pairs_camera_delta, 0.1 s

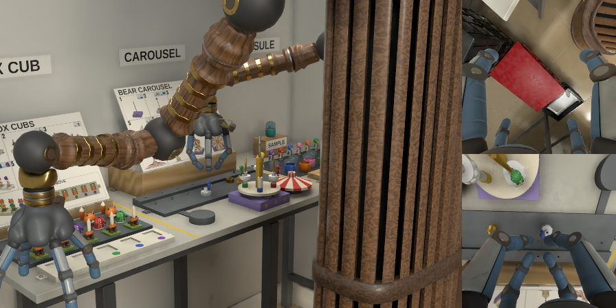R -74 36 2136, 0 97 25, -100 1 -2, 34, tips 0 -27 178, 27 0 179, 0 26 179, -27 0 179. L -374 269 1288, 0 97 25, 76 -16 63, 195, tips 0 110 179, 110 0 179, 0 -110 179, -110 0 179. Base. Camera 1487, 0 -97 -25

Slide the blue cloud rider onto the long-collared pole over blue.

R: position x=-9 y=+12 z=-7 rotation rx=+0.5 ry=+2.0 rz=+1.1 grip=-1 thumb thumb_x=+0 thumb_y=+0 thumb_z=+0 index index_x=+0 index_y=+0 index_z=+0 middle middle_x=+0 middle_y=-1 middle_z=+0 ring ring_x=+0 ring_y=+0 ring_z=+0 | L: position x=+0 y=+0 z=+0 | base forward=+0 left=+0 turn_left=+0.0
